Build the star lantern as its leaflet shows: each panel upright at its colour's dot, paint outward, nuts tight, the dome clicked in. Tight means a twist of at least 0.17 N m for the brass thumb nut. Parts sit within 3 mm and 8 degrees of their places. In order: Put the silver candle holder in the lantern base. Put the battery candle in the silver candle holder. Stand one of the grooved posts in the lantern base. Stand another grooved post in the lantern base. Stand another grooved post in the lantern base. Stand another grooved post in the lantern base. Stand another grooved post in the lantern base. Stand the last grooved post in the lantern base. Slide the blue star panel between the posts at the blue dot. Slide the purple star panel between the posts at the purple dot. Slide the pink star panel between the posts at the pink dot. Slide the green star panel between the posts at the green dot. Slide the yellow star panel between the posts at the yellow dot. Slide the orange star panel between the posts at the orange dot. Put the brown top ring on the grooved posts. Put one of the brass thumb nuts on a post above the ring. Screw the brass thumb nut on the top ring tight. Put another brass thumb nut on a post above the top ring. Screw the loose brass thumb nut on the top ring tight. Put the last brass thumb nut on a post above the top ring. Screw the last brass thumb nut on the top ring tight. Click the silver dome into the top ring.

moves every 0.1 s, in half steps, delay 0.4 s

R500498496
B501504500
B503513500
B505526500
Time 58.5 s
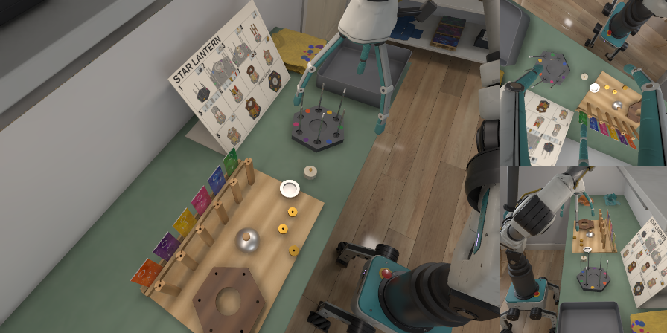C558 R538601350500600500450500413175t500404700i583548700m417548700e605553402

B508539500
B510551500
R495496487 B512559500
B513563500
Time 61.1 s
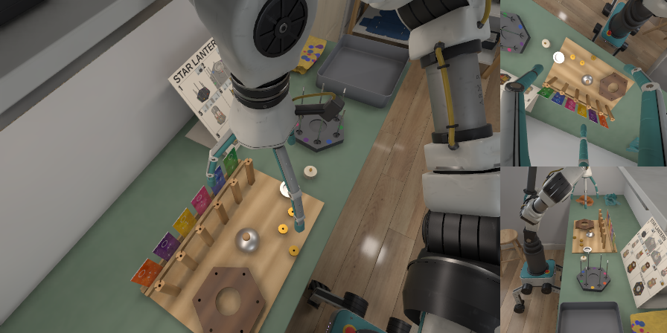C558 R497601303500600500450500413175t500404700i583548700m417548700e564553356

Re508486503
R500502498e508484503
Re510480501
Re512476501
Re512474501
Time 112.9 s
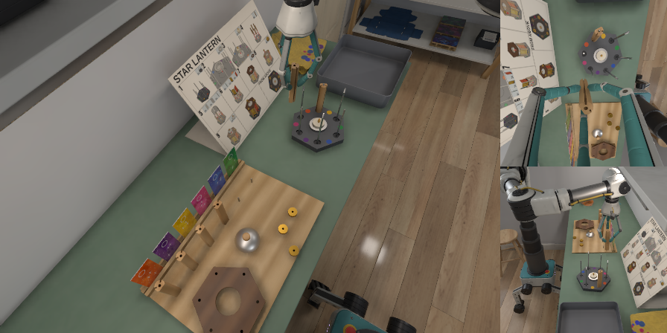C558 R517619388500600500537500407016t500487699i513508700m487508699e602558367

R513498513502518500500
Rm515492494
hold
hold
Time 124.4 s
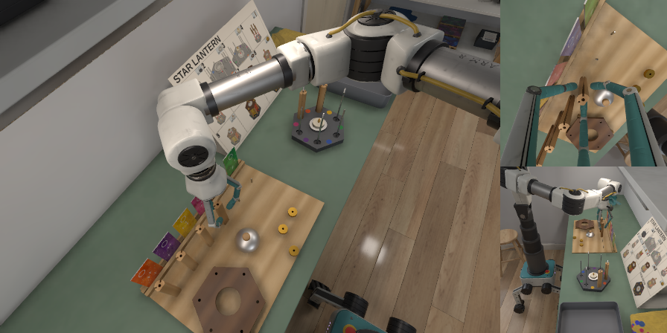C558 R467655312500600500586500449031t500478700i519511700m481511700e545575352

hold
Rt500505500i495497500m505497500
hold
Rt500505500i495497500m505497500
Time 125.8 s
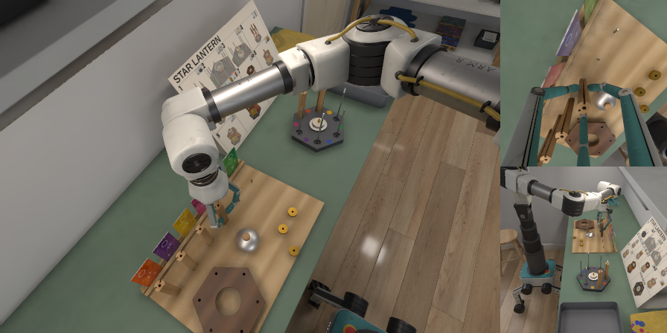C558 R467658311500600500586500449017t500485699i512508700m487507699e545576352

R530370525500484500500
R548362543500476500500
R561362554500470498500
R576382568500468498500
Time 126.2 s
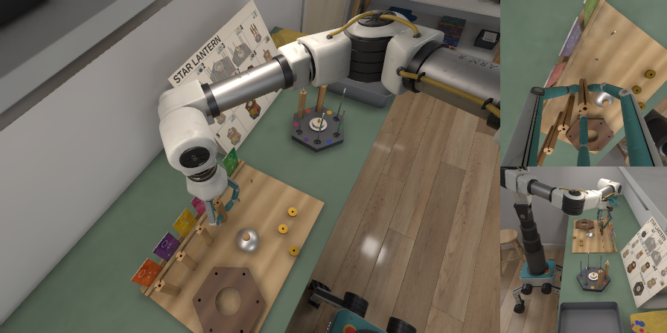C558 R467652312500600500586500449016t500486699i512508700m487507699e546574353

R591410581500466498500
R605444596500466498500
R614470605500468498500
R618486610500468498500m522489491e648490530
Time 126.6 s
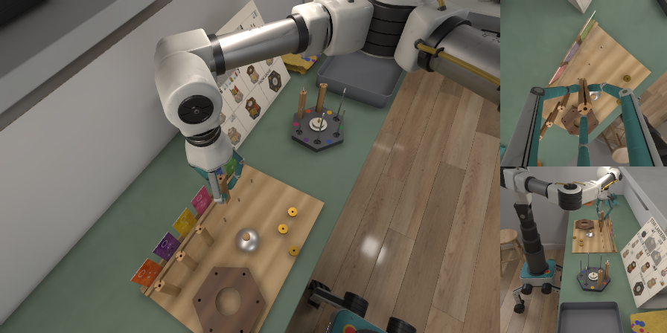C558 R473631318499600500591501459016t500486699i512508700m487507699e552564358

R620494610500468500500e651490520
R620496610500468500500
R620498610500468500500
R620498610500468498500
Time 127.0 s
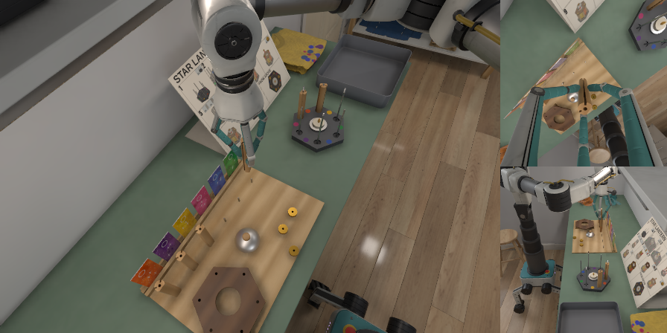C558 R488620333499600500597501477016t500486699i512508700m487507699e571559365

R620498610500468498500
R620498610500468498500
R620496610502468498500
R620496610502468498500
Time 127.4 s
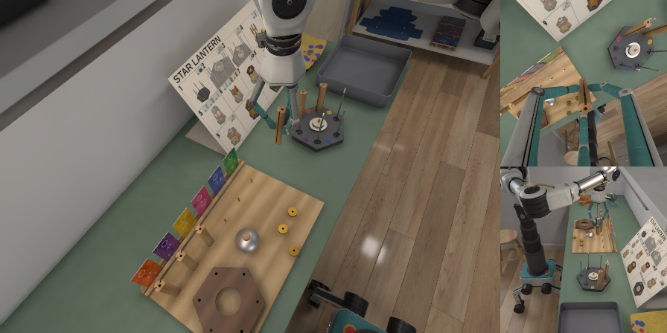C558 R508619352499600500600501495016t500486699i513508700m488508699e595558368

R622496612502468498500
R614498605500470500500
R605496596500472500500
R585498576500478500500
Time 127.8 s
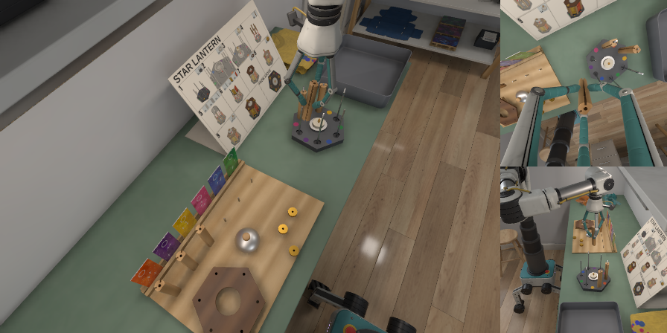C558 R527619370500600499599500513016t500486699i513508700m488508699e615558365

R563498556502484500500
R539498534502490500500
hold
R508498503
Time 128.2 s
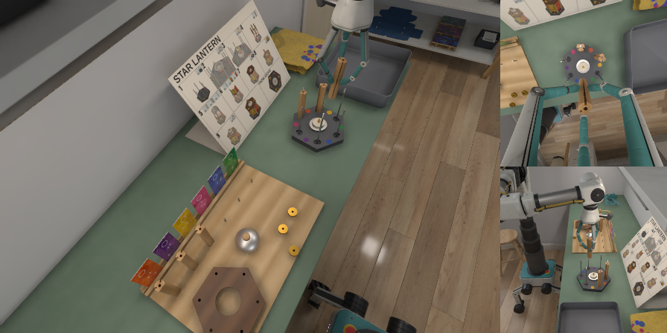C558 R546619389500600499595500530016t500486699i513508700m488508699e630557361

hold
hold
hold
hold
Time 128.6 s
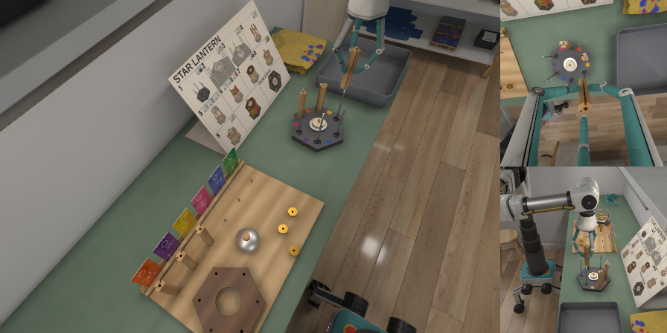C558 R554620397500600500593500537016t500486699i513508700m488508699e634556359

hold
hold
Rt500514495i478487490m521487490
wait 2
R500500496501500494500
R498502496503500488500
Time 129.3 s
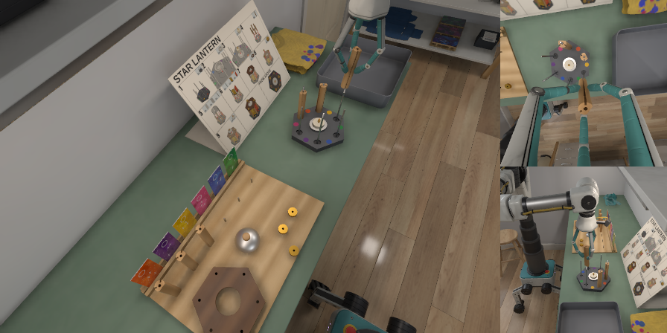C558 R554620397500600500593500537016t500486699i513508700m488508699e634556358

R498506496
R498506498
R500504498
R502504496500500498500
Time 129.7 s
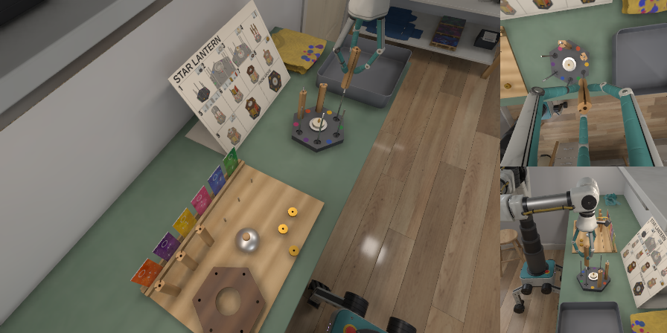C558 R554620397501600500593499537016t500485699i512508700m488507699e634556359

R500504496
R500504496m522489491
R500504498
R502504498
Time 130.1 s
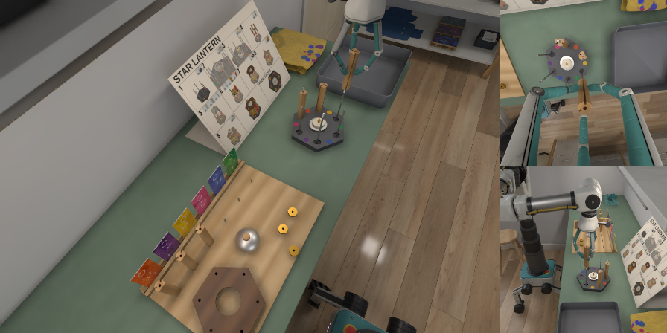C558 R554621397505600501593495537016t500485699i512508700m488507699e632556360

hold
R500500496
hold
hold
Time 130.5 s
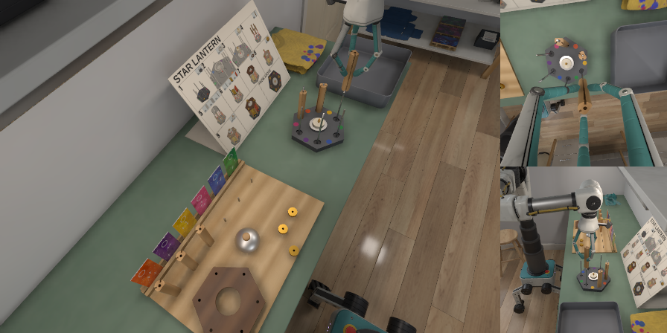C558 R554622397506600501593494537016t500485699i513508700m488507699e631557360

R500510496
R500528498
R500558498
R500584498
R500606496
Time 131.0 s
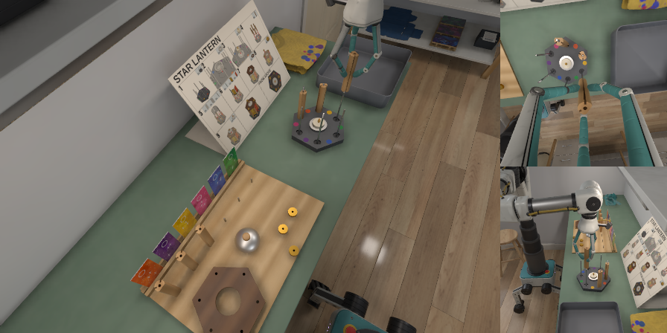C558 R554623397506600501593494537016t500485699i513508700m488507699e631557360

R502612496
R502602496
R502584498
R500562498
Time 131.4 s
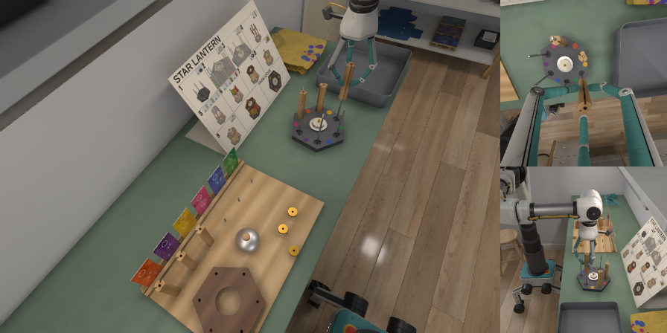C558 R554633397506600501593494537016t500485699i513508700m488507699e631557360

R500542496
R500524496
R500512496
R502504498
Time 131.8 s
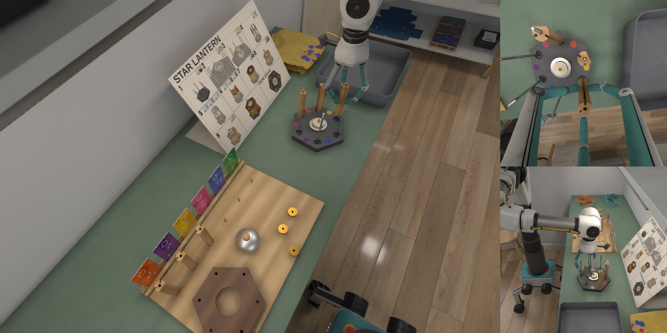C558 R554650397506600501593494537016t500485699i512508700m488507699e630560360

R504500498
hold
hold
R498496500
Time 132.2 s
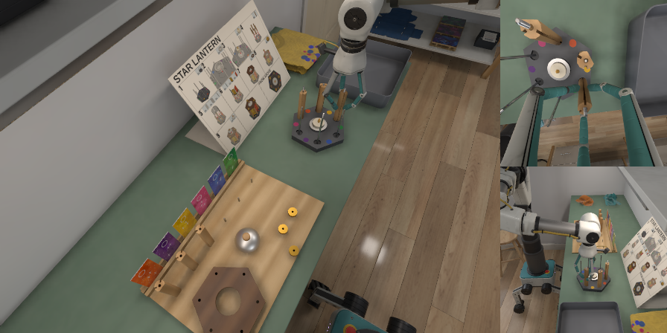C558 R554655397506600501593494537016t500485699i513508700m488507699e630561360

R496498500
R494498499
hold
R498496496t500514496m521488490
R501496492
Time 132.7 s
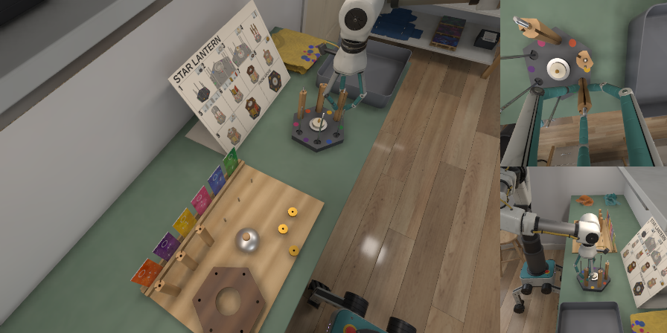C558 R555655397506600501593494537016t500485699i512507700m488507699e630561360

R501498492
hold
R500500496
R500500498
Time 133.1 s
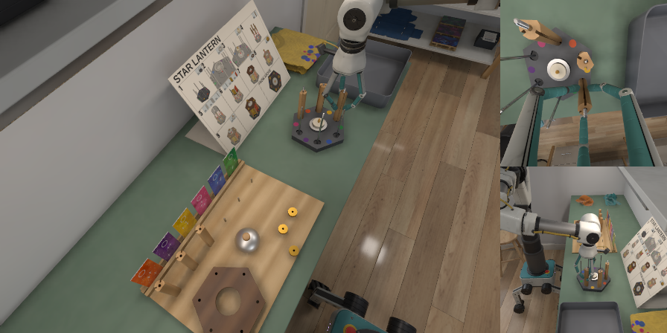C558 R554655397506600501593494537016t500485699i512508699m487507699e629561361

R500504500
R500506498
R500506498
hold
R500506498500500500500
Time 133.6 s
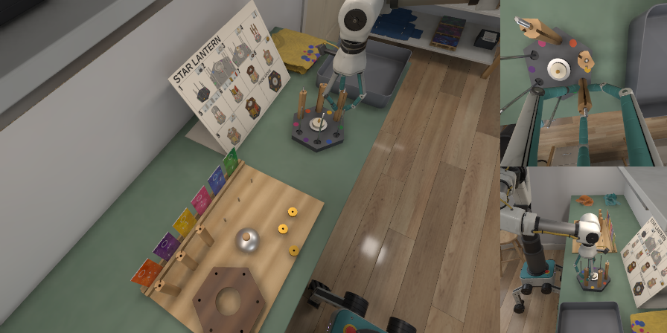C558 R554655397506600501593494537016t500485699i512508700m488507699e630561360

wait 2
R502500498
R502496498
R502492498
R500488498
hold
R500490496
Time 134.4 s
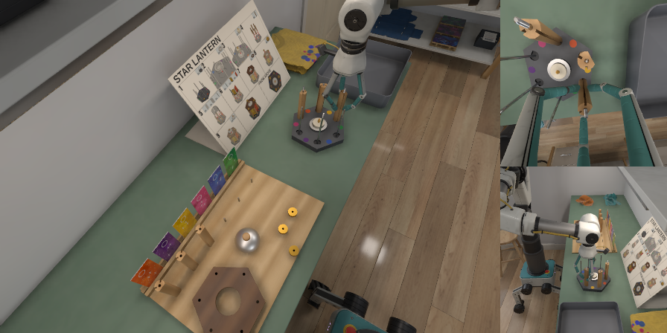C558 R554655397505600501593495537016t500486699i512508699m487507699e629561361

hold
hold
hold
hold
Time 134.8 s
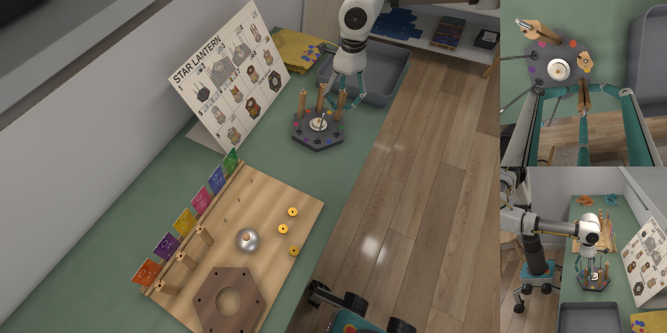C558 R554654397506600501593495537016t500485699i512508699m487507699e630561360

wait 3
R500500498500498500500
R498502498500496500500
Ri479486490m522489491
R498502496
R498500496
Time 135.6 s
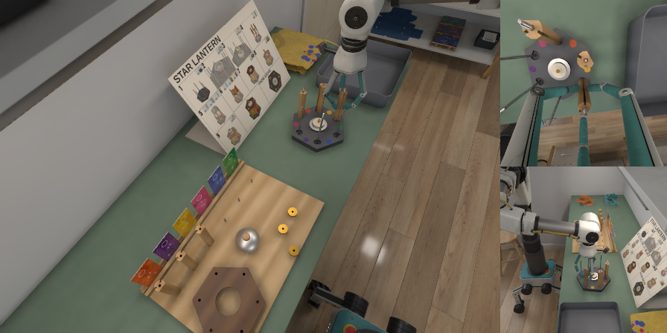C558 R554654397506600501593494537016t500485699i512508699m487507699e630561360

R496500496
hold
hold
R500498496
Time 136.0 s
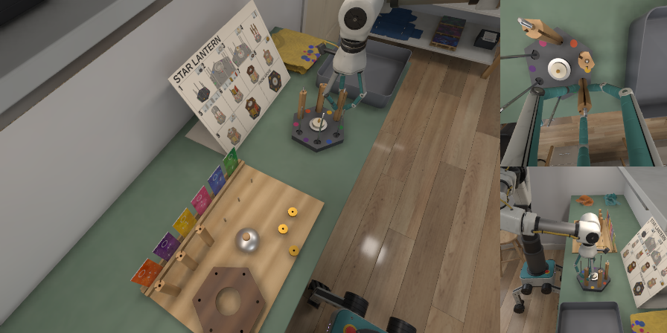C558 R554654397506600501592495539016t500485699i512507699m488507699e630561360

R503498494
R505498494
hold
R502498500
R500498504i477488489m520488491
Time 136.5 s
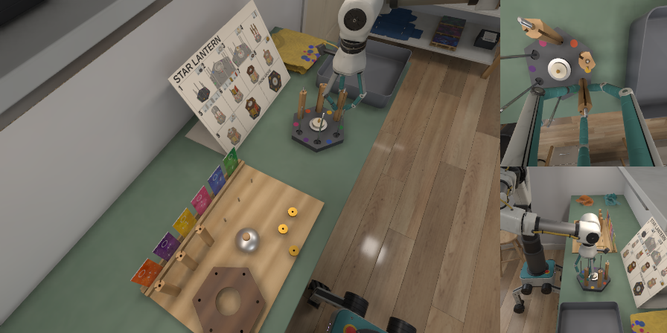C558 R554655397506600501592494539016t500486699i513507699m488508699e629561361

hold
hold
R500498498i479487490m522489491
R498500496
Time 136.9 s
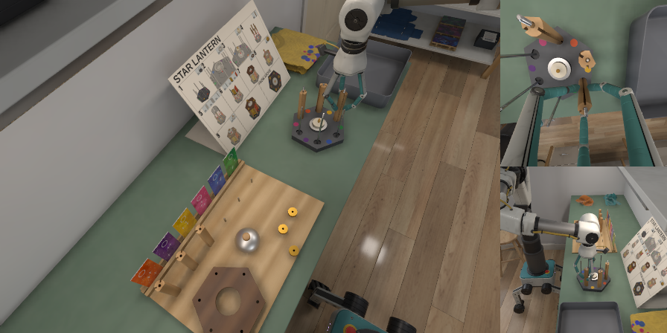C558 R554655397505600501592495539016t500485699i513507699m488508699e630561360

R498502496
R498502496
R500502496
R500502496
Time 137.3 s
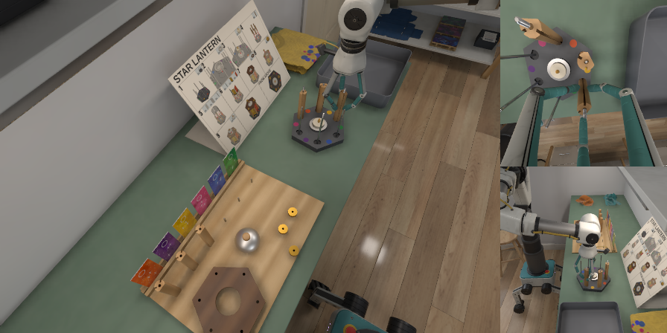C558 R554655397506600501592495539016t500485699i511508699m487507699e630561361

hold
hold
hold
hold
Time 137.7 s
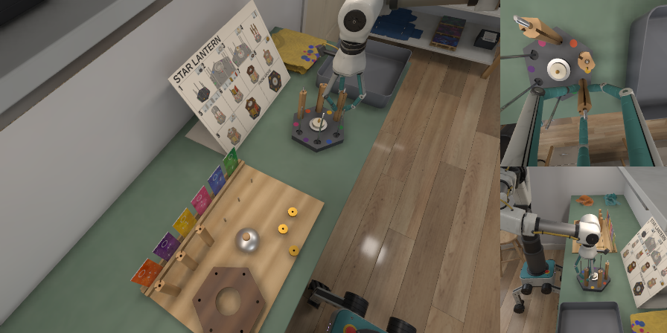C558 R554656397506600501592495539016t500485699i512508699m487507699e629561361

Rt500507498i489493496m511494496
Rt500499500i499500500m500500501
Ri501500500m499500500
Rt500499500i501501500m499501500
Rt500498500i501501499m499501499
Rt500497500i502501500m498501500
Rt500496500i504502500m496502500
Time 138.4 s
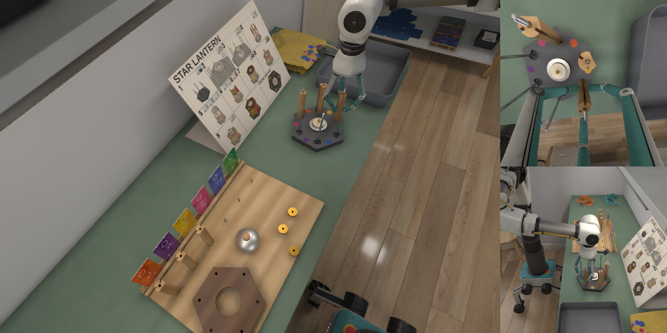C558 R554656397506600501592495539020t500484699i514509700m486508700e629561361

Rt500497500
Ri503501500
Rt500499500
hold
R500498498
R500492498
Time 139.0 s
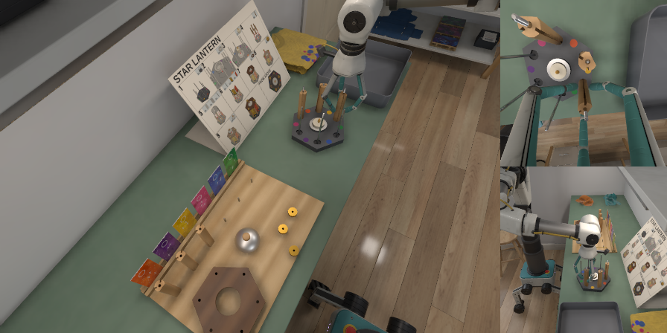C558 R554656397506600501592495539029t500479699i517511699m482510699e629561361

R500480498
R500454496500500502500
R502424496499500506500
R502398496
R502382496499500508500
R493388487497496506500
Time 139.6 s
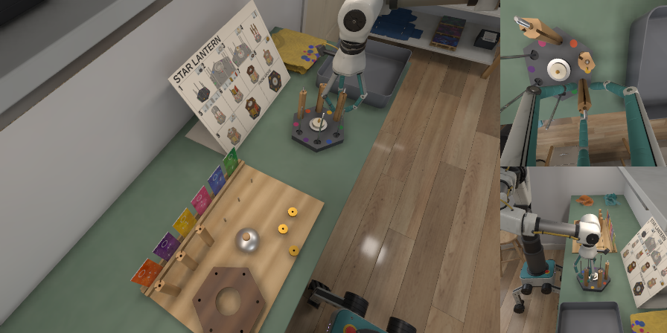C558 R554655397506600501592495539031t500478699i519511699m481511699e629561361

R480410476497492506500
R458440454498486502500
R434468431500478502500
R412486409500470500500
